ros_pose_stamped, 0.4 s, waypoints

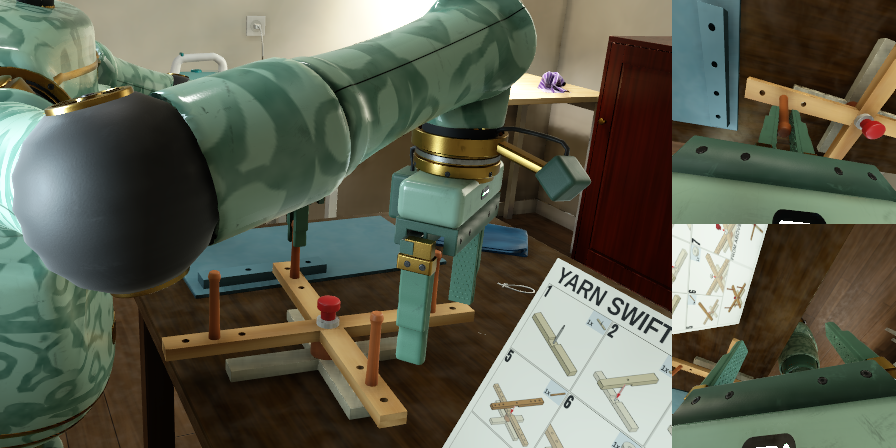R 419 -379 318, 0 -1 -100, -66 -75 1, 110. L 445 256 141, 1 0 -100, 15 -99 0, 15. Base. Camera 187 -877 585, 26 90 -34, 97 -26 5
right_pose: {position: {x: 0.4188, y: -0.3793, z: 0.3176}, orientation: {x: 0.935, y: -0.355, z: -0.001, w: 0.003}}
right_gripper: {position: 0.1100}
left_pose: {position: {x: 0.4447, y: 0.2564, z: 0.1405}, orientation: {x: -0.997, y: -0.074, z: -0.006, w: 0.002}}
left_gripper: {position: 0.0154}
base: {forward: 0.0000, left: 0.0000, turn_left: 0.000}

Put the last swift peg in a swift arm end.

left_pose: {position: {x: 0.4442, y: 0.2573, z: 0.1400}, orientation: {x: -0.997, y: -0.075, z: -0.006, w: 0.001}}
left_gripper: {position: 0.0384}
base: {forward: 0.0000, left: -0.0001, turn_left: 0.000}
